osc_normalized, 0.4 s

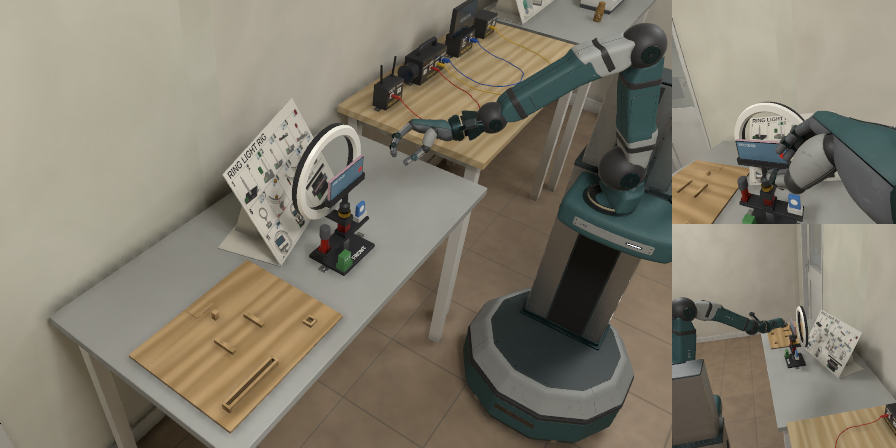R 439 -448 306, 76 -21 -61, -8 -97 23, 24, tips 15 27 124, 21 66 125, 4 67 125. Base. Camera 1562 126 1148, -63 -43 -65, -58 81 3

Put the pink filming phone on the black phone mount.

[-0.108, 0.052, 0.000, 0.003, 0.000, -0.027, 0.49, 0.000, 0.000, 0.000, 0.000, 0.000, 0.000, 0.000, 0.000, 0.000, 0.000, 0.000, 0.000]
